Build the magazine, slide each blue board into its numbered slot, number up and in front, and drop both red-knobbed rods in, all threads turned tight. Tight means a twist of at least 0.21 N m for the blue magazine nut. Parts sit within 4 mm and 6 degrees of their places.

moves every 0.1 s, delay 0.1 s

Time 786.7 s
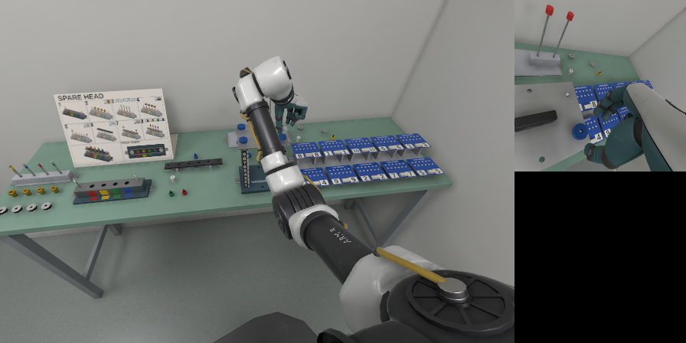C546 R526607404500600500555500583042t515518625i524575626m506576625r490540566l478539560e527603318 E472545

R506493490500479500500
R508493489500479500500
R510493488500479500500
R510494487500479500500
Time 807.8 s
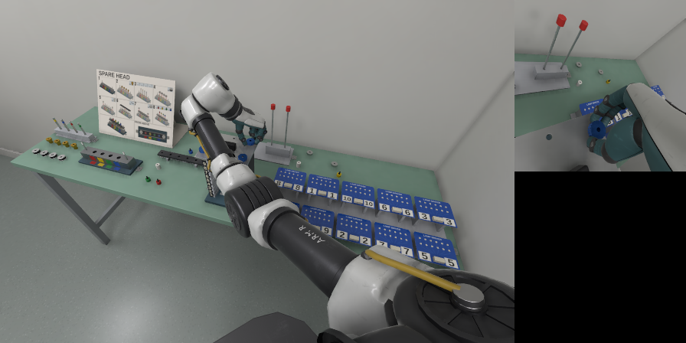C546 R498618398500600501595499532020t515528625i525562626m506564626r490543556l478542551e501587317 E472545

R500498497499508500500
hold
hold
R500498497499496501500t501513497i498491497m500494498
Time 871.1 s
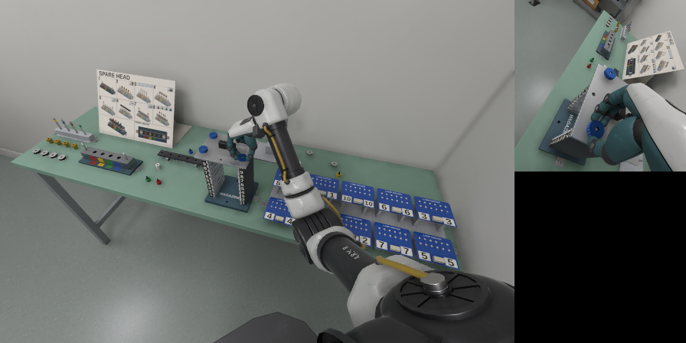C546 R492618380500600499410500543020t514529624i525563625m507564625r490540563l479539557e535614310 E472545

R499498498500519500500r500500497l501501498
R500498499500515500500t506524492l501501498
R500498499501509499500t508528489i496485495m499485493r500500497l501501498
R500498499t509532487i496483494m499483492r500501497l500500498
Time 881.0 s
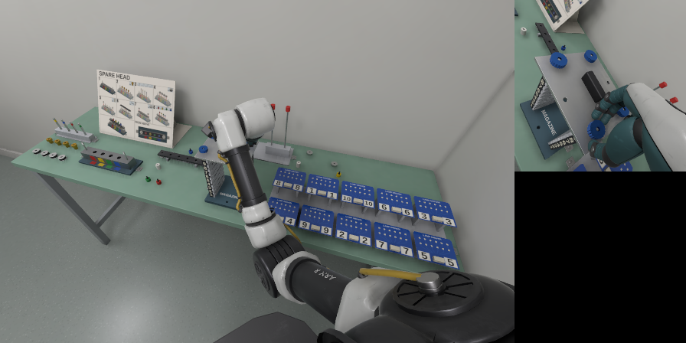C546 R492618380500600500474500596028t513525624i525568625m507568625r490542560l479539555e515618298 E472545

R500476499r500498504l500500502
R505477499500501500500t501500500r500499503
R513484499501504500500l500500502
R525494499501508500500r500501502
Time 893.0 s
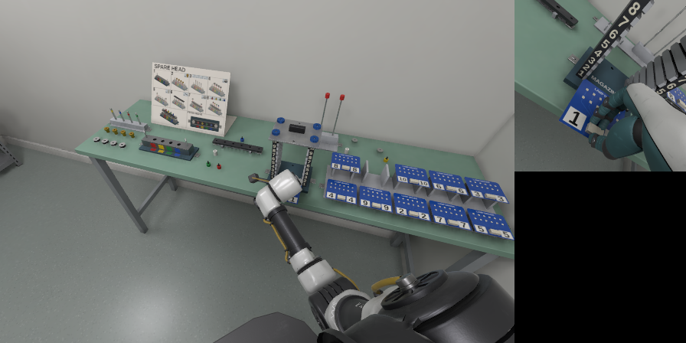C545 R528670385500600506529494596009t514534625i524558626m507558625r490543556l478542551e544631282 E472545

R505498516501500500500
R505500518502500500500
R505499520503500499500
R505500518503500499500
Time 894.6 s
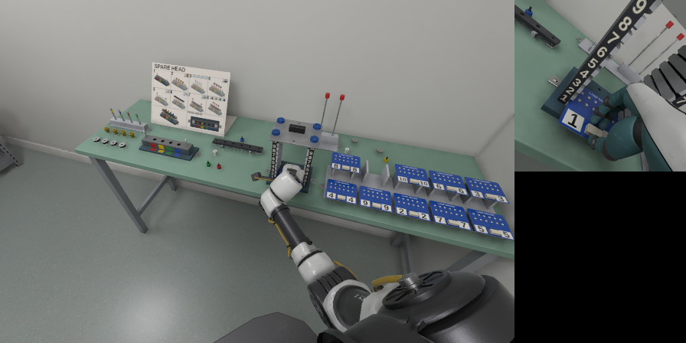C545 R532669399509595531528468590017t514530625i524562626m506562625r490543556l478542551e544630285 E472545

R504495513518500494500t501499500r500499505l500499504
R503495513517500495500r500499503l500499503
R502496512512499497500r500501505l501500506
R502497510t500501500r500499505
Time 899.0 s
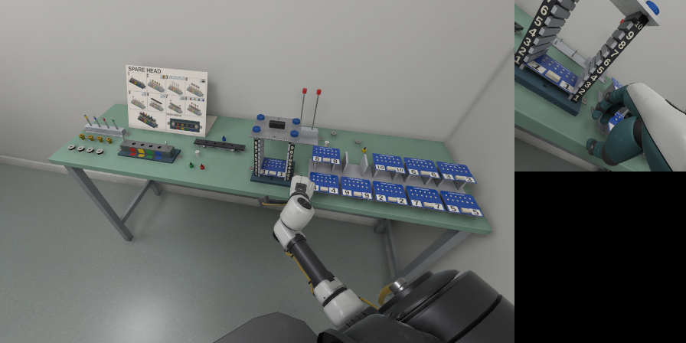C546 R538665384512590543522456587028t515525624i524568625m507569625r490540566l479539560e557634265 E472545

B490509453
B494506470
hold
hold
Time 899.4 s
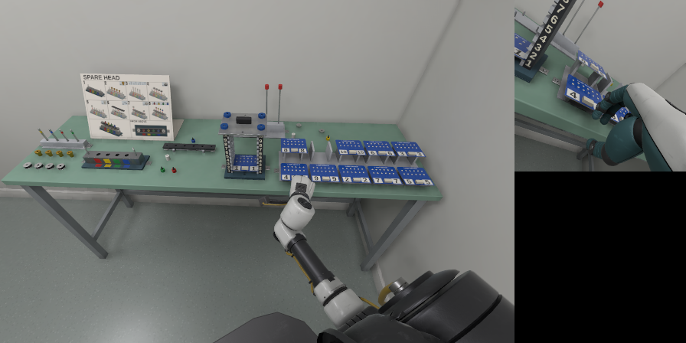C545 R538665385511590543522456587028t515525624i524568625m507569625r490540566l479539560e556634269 E472545

hold
hold
hold
hold
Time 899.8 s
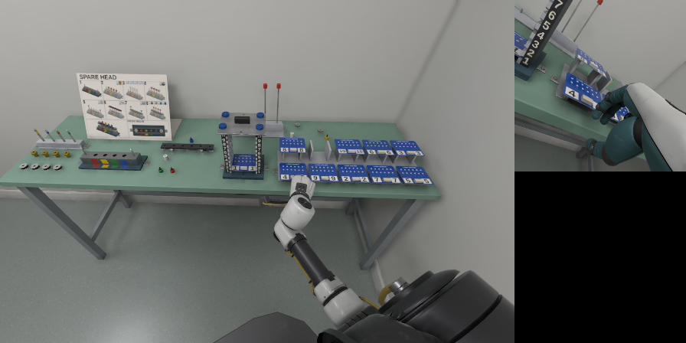C546 R538666384512590543522456587028t515525624i524568625m507569625r490540566l479539560e556634267 E472545

R499498499
hold
hold
R504498502499499500500
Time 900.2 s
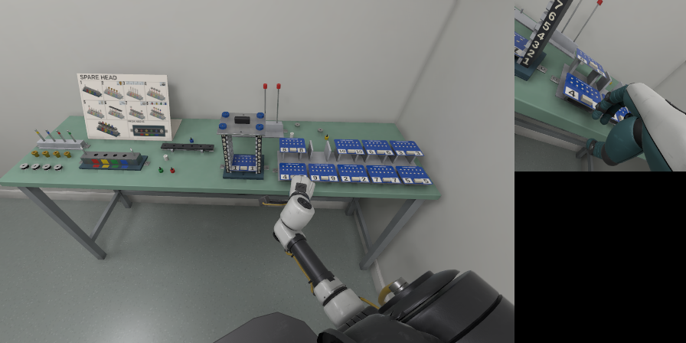C545 R538666385512590543522456587028t515525624i524568625m507569625r490540566l479539560e556634268 E472545

R511497504498499500500
R523494508496498500500
R533493512494496501500
R543490517493495501500
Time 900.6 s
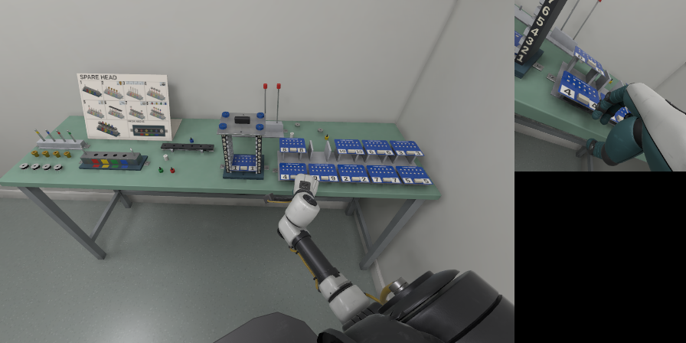C545 R545665387510591539520459589028t515525624i524568625m507569625r490540566l479539560e565631272 E472545

R549489519491494501500
R551488520490494501500
R551488520490494502500
R551489520490494502500
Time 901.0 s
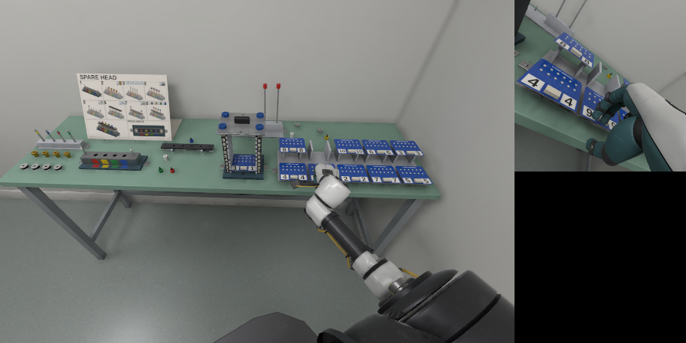C545 R564662394506596528513471595028t515525624i524568625m507569625r490540566l479539560e583619281 E472545

R551489520490494501500
R551492520490495501500
R551496519490496502500
R547501515491497502500
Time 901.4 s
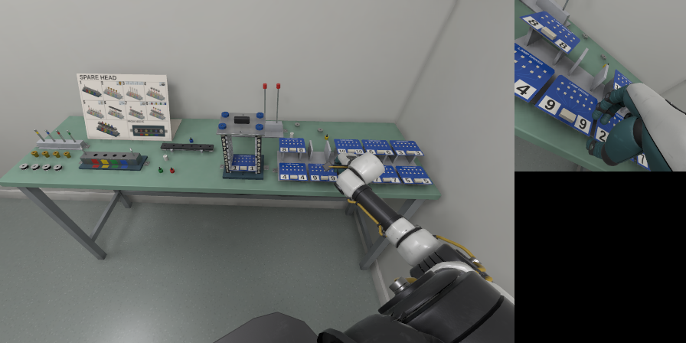C546 R584659402502599515506485599028t515525624i524568625m507569625r490540566l479539560e591606292 E472545

R540505511493498501500
R527507506495499500500
R515505503
R506503500499500500500
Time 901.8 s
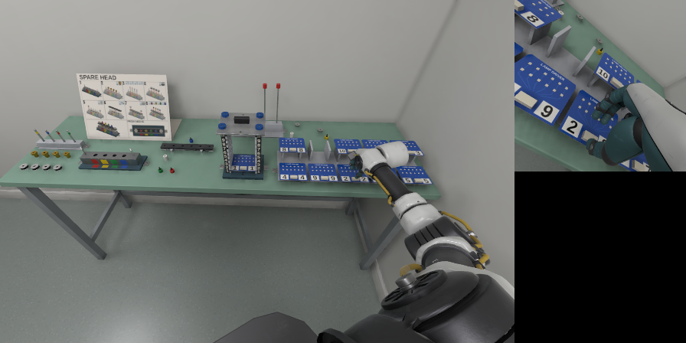C546 R599661406500600506503494600028t515525624i524568625m507569625r490540566l479539560e587603300 E472545

hold
hold
hold
R499501498
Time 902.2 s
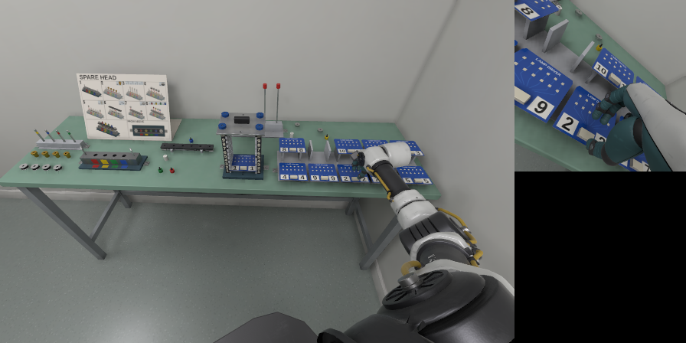C546 R600662407500600505503495600028t515525624i524568625m507569625r490540566l479539560e587603301 E472545

R499506498
R499511498
R498514498500500499500
R499513498
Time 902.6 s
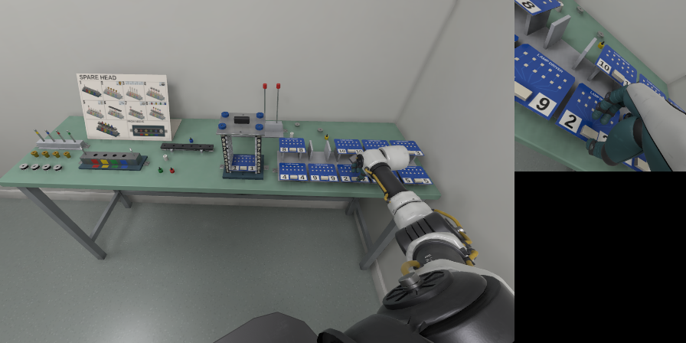C546 R600667406500600505503495600028t515525624i524568625m507569625r490540566l479539560e584604302 E472545

R499510498
hold
hold
Ri500501501
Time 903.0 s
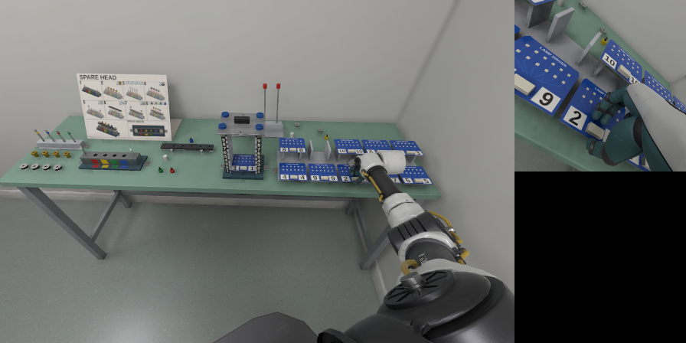C546 R600669407501600505503495600028t515525624i524567625m506568625r490540566l479539560e582605303 E472545

hold
Ri499501501m500500501
R499500498t500506500i500496500m500496500
Rt500505500i500495500m500495500
Rt500505500i500495500m500495500
R499500497t500505500i500494500m500495500
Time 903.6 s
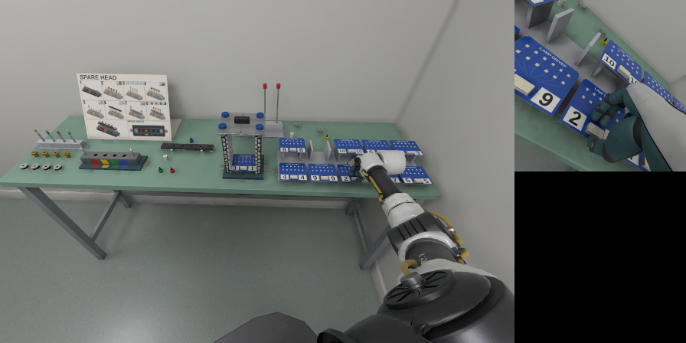C546 R600669407501600506503494600020t515530624i524564626m506564625r490540566l479539560e582605303 E472545

Ri500494500m500495500
Rt500505500i500493500m500495500
Rt500500499i500493500m500495500
Ri499492499m500495500
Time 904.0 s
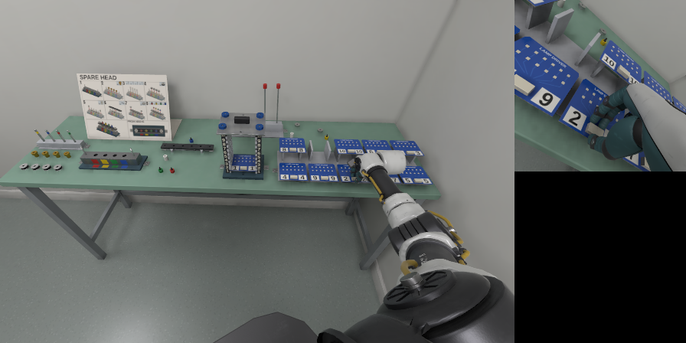C545 R600669407501600506503494600012t515532625i524559626m507559626r490540566l479539560e583605303 E472545

Rt500502499i499495499m500499499
Rt501510498m500498498r500500499l500500499
Rt502517496i499497498m499497498r500500497l500500497
Rt502520495i499495498m499495498
R499498498t502518495i499493498m499494498r500500497l501500497
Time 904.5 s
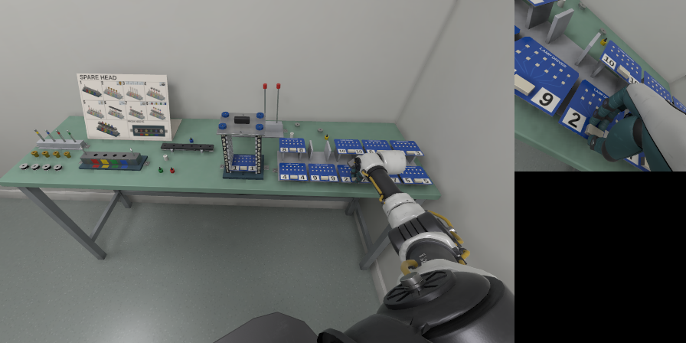C545 R600669407501600506503494600010t515532625i524557626m506557625r490540564l479539558e583605303 E472545

R499492498t502516495i498492497r500500497l501501497
R499482497i498492497m500493497
R497471496r500500497l500500498
R489466492t501515495r500500497l500500498
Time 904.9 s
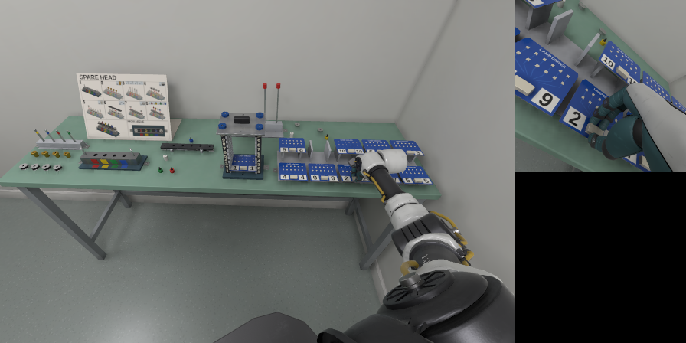C546 R600665405501600505503495600009t515534625i524557626m506558625r490540561l479540555e587603299 E472545

R476468488500501500500
R462475484r500501498l500501498
R451483481
R445491480
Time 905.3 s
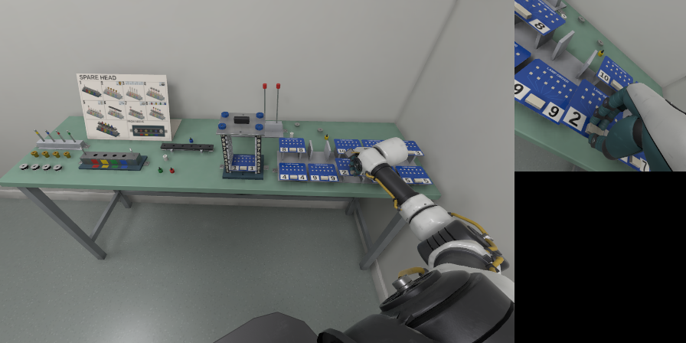C546 R590655401501600505504495600009t515533625i524557626m506558625r490540558l479540553e595602293 E472545

R444497480m499492496r499501499l500501499
R444500481
R443502481
R444502482r500501499
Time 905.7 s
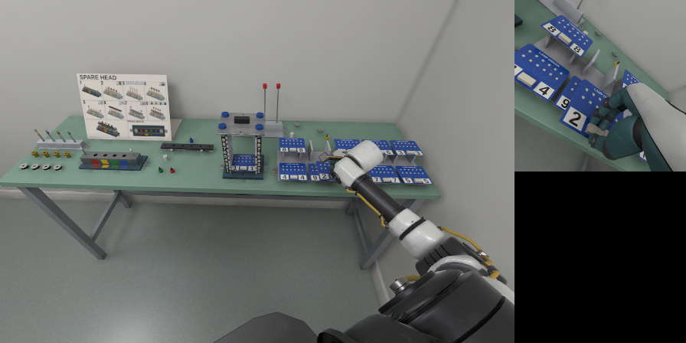C546 R568654393501600505504495600009t515533625i524557626m506558625r490541557l478541552e588612288 E472545

R444502482
R446501483
R449500484
R459499487
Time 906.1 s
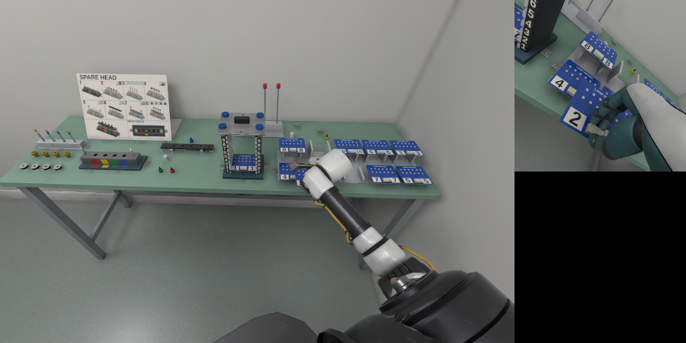C546 R546655386501600505504495600009t515533625i524557626m506557625r490542556l478542551e571624285 E472545

R472498491
R485498495
R494498497
hold
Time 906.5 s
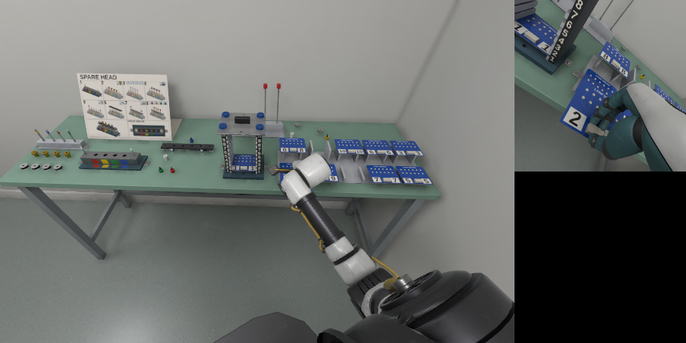C545 R537655384501600505504495600009t515533625i524557626m506557625r490542556l478542551e563628283 E472545

hold
hold
B501501501
B505508506
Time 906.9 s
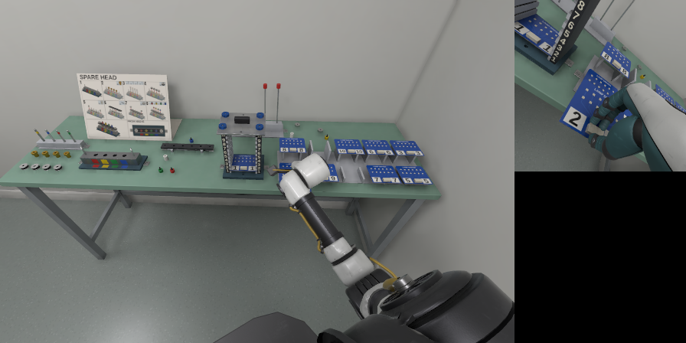C545 R536655383501600505504495600009t515533625i524557626m506557625r490542556l478542551e562628283 E472545

B513521515
R496498500 B521533523
B524537526
B521533523
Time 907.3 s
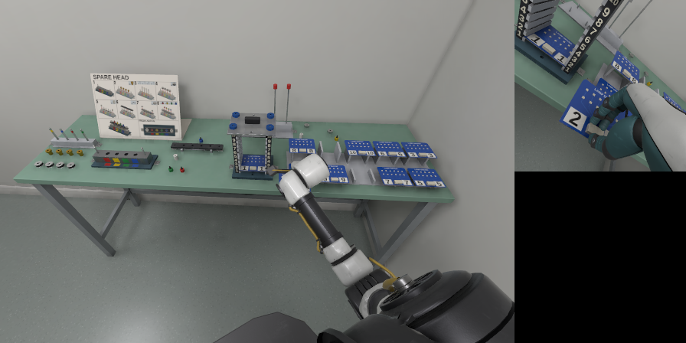C545 R534655383500600505504495600009t515533625i524557626m506557625r490542556l478542551e556628285 E472545

B513520514
hold
hold
hold
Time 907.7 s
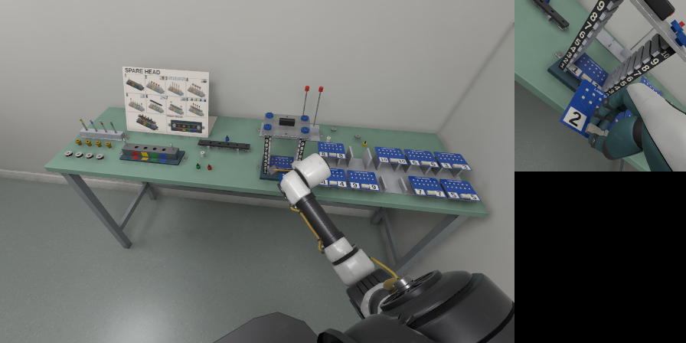C546 R539655383502600505504495600009t515533625i524557626m506557625r490542556l478542551e568627283 E472545

hold
hold
hold
hold
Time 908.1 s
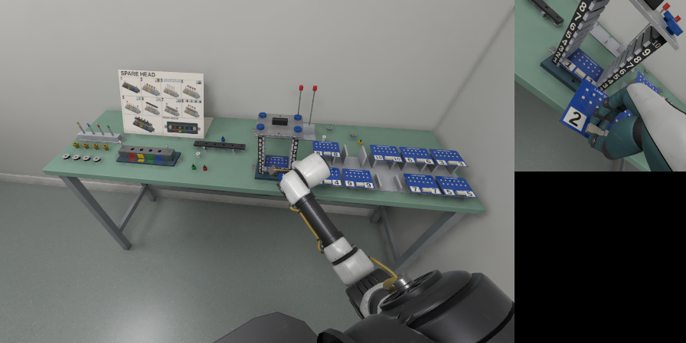C546 R536655383501600505504495600009t515533625i524557626m506557625r490542556l478542551e562628283 E472545

hold
hold
hold
hold
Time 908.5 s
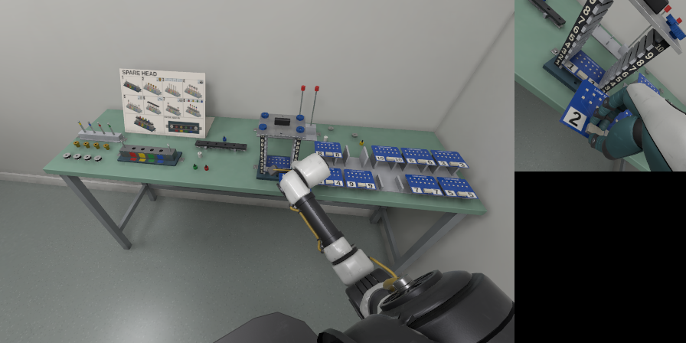C545 R537655383501600505504495600009t515533625i524557626m506557625r490542556l478542551e563628283 E472545

R494500498
R489503496500501500500
R480509494500503500500
R473514493500503500500
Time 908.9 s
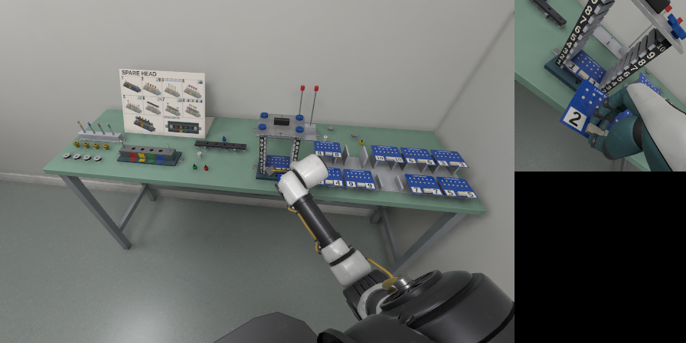C546 R534656383501600505505495600009t515533625i524557626m506557625r490542556l478542551e558629282 E472545

R467516496500503500500
R467516500501503500500
R475512505501503500500
R486506509500503500500
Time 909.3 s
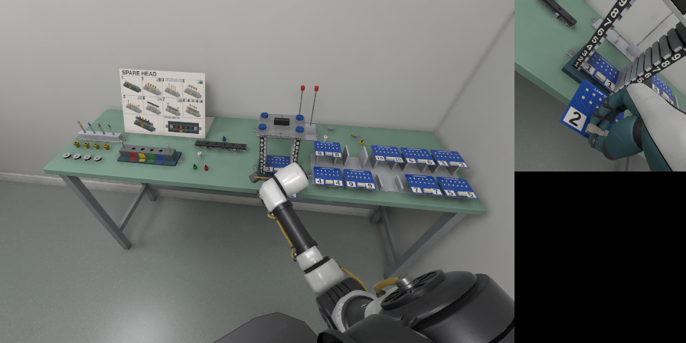C545 R522663382501600505510495599009t515533625i524557626m506557625r490542556l478542551e543632280 E472545

R496501516
R501499521
R503498520
R501497514
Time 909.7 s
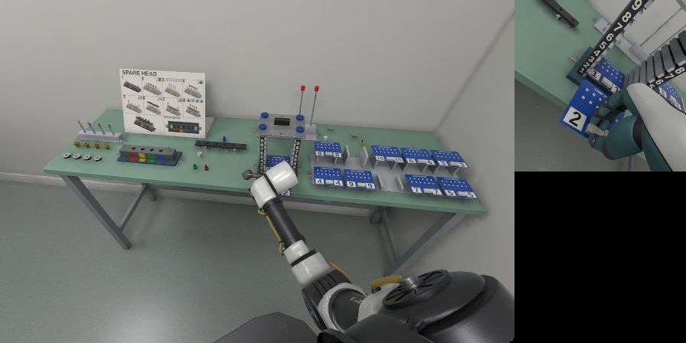C545 R521664389501600505512495599009t515533625i524557626m506557625r490542556l478542551e540629287 E472545

R500497506
R500497501501500500500t500515495i499493497m500491495r500501499
R500498499
hold
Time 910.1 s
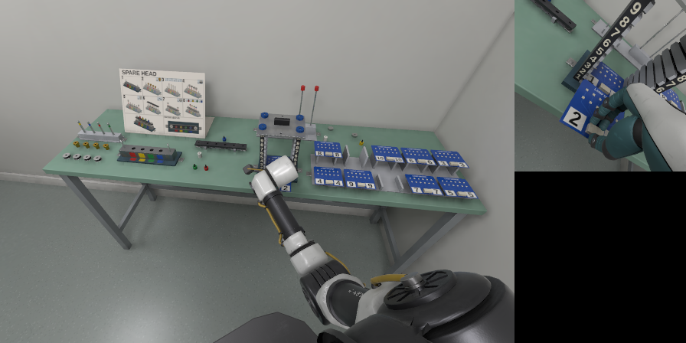C546 R521664391501600505512495599009t514533625i524557626m506557625r490542556l478542551e540629288 E472545

hold
R499498503
R499498507500501499500
R500498510
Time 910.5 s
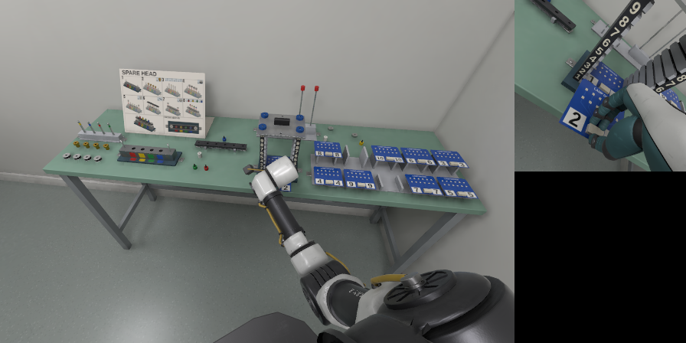C545 R521664392501600505512495599009t514533625i524557625m506557625r490543556l478542551e539628290 E472545

R500498511
R501498513501500500500
R502498515502500500500t501515495i499494498m499492496
R502499519503500500500
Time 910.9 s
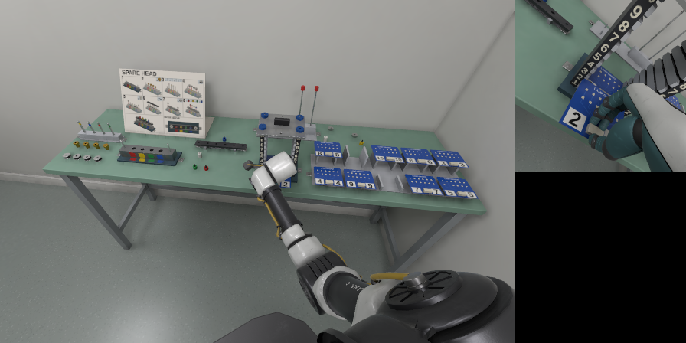C546 R521664398502600505513494599009t514533625i524557625m506557624r490543556l478542551e538626294 E472545

R502500521
R502499519502500500500
R501498514502500500500
R500498506
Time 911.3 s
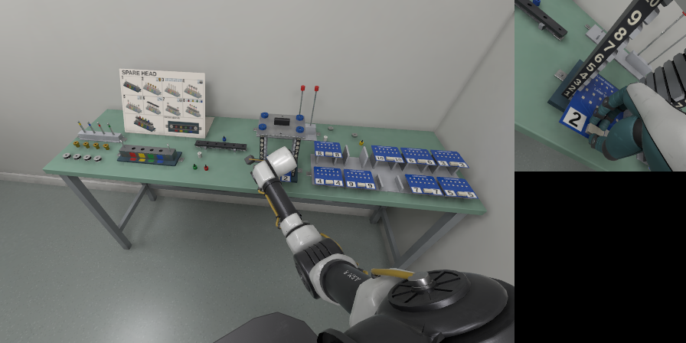C546 R522665406502600508513492599009t514533624i524557625m506557624r490543556l478542551e537622300 E472545

R500498501
R500498499501500500500
hold
hold
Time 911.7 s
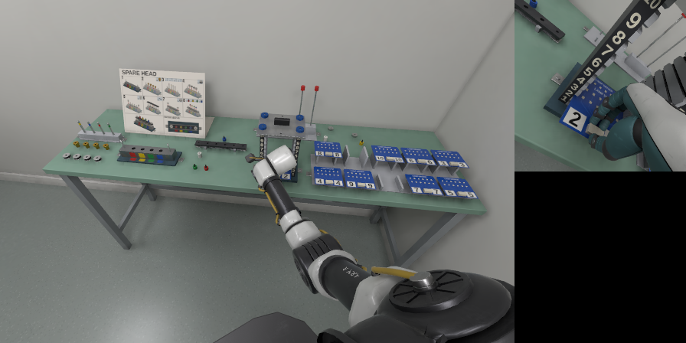C546 R522665407502600509513491599009t514533624i524557625m506557624r490543556l478542551e536622300 E472545

R500497499505500499500t501508498i499497499m500496498
R500497499509500499500t500501500i500499500m500499500
R500497499514499498500t500498500i500502500m500502500
R501495501517499498500t500496500i500504500m500504500
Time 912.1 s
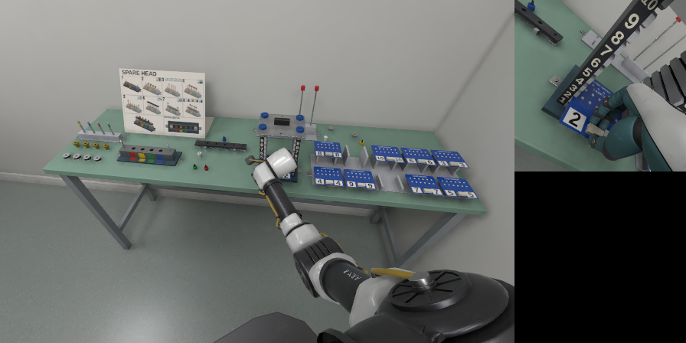C546 R523665408503599517512483598011t514532625i524558626m506558625r490543556l478542551e538624296 E472545

R502495505519499498500t500496500i500505500m500505500
R502494510519500498500i500504500m500503500
R502495513519500498500
R501496514518500498500
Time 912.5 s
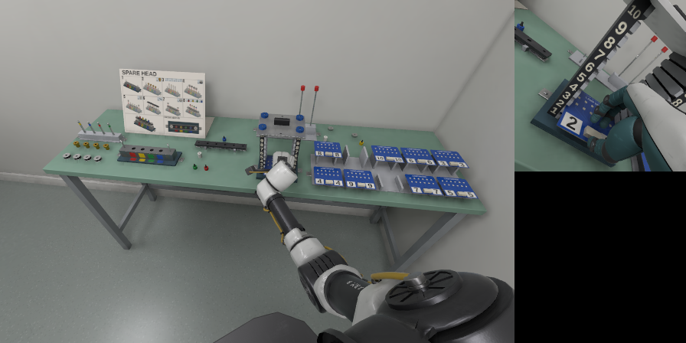C545 R523663412505591541511459590020t514528625i524563626m506562625r490543556l478542551e540626293 E472545

R500497512512499499500i500501500r500500501
R500497509507499499500t500501500i500502500m500501500r500499502l500499502
R500497505503500500500
Ri500501500r500499502
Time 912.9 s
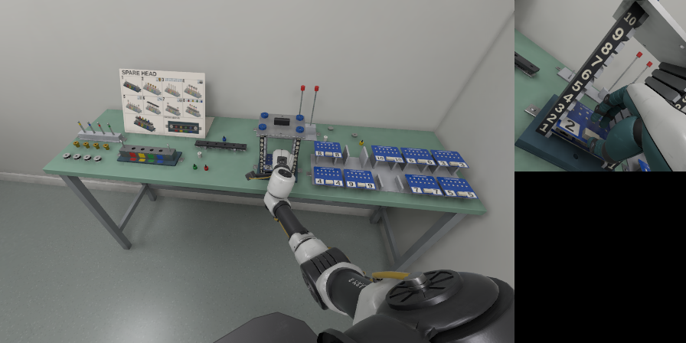C546 R524662417507584554509446583021t514528625i524564626m506563625r490542557l478541552e541625295 E472545

Rl501500501
Rr500500502l501500501
Rt501500500r500500503l500500502
Rt501501500r500500504
Rm500501501
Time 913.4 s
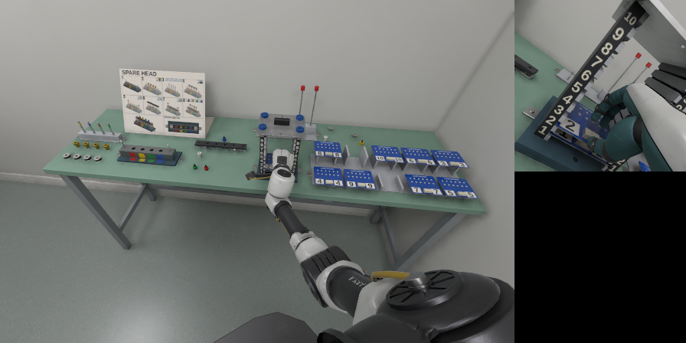C546 R524662417506584554510445583021t514528625i524565626m506563625r490541560l478541555e541625295 E472545

R500497499l500500502
Ri499500500r500500502
hold
Rr500500502l500500502
hold
Rr500499501l501499502
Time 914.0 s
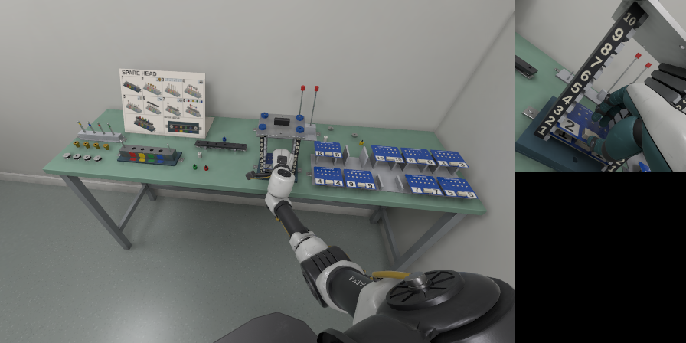C546 R524662417506584554510445583020t515529625i523565626m506564626r490541565l479539559e541625295 E472545

Rr500499501l501499502
R501498500l501499503
R501498501l501499503
hold
R501498501
hold
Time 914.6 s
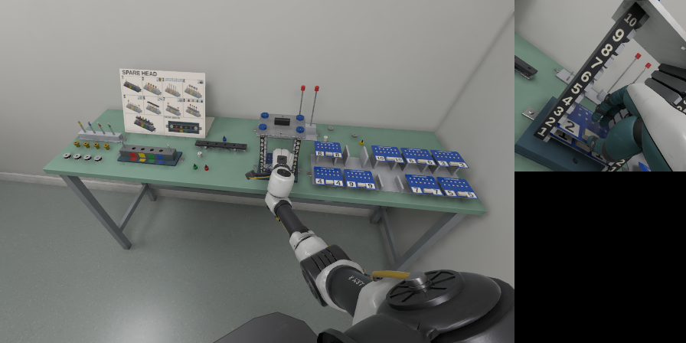C545 R524662418507584554510445583020t515529625i523565626m506564626r490540566l480538561e541625296 E472545

hold
Rl499500501
hold
hold
R501498500l500501500
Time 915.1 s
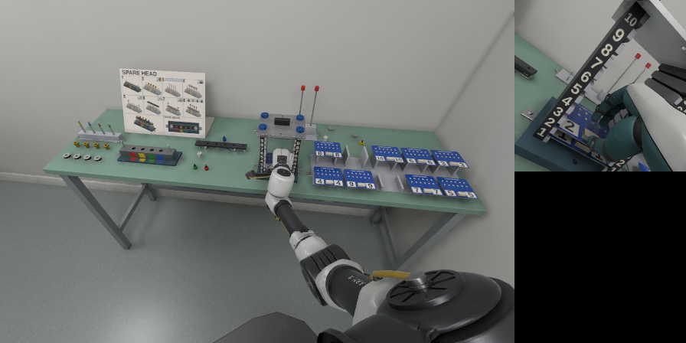C546 R524662418507584554510445583020t515529625i523565626m506564626r490540566l479538561e541625296 E472545

R501498501
hold
Rl499501499
hold
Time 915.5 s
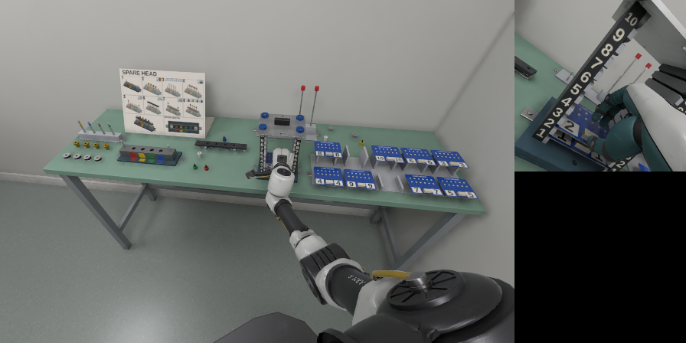C546 R524662419507584554510445583020t515529625i523565626m506564626r490540566l479539561e541624296 E472545

hold
R499498494t500496500i500504500m500504500
R498498487499500500500
R497497476
